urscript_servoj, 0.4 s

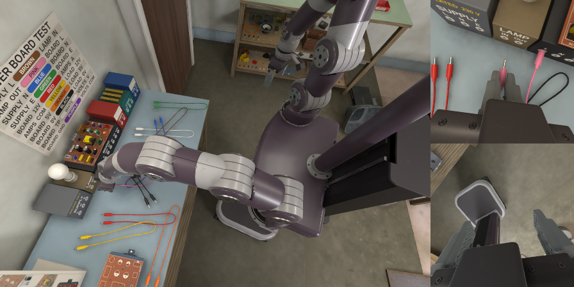R joints 52 0 7 146 0 27 -32, 190 -354 225, 0 0 -100, -34 -94 0, 94. L joints 10 59 12 69 -28 15 36, 646 322 79, 42 20 -88, 36 -93 -3, 11. Torso joints 759. Base. Camera 194 350 872, 15 -42 -90, -92 -39 4
servoj([0.9079, -0.0032, 0.1279, 2.5418, -0.0055, 0.4734, -0.5564]) # right
rq_move(0) # right
servoj([0.1811, 1.0342, 0.2008, 1.2073, -0.4837, 0.2541, 0.6244]) # left
rq_move(226) # left
set_torso([0.759])
set_base([0.000, 0.000, 0.0000])

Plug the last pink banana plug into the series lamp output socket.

servoj([0.9096, -0.0036, 0.1281, 2.5425, -0.0057, 0.4730, -0.5578]) # right
servoj([0.2100, 1.2521, 0.0473, 1.0976, 0.0056, 0.2271, 0.0002]) # left
rq_move(255) # left
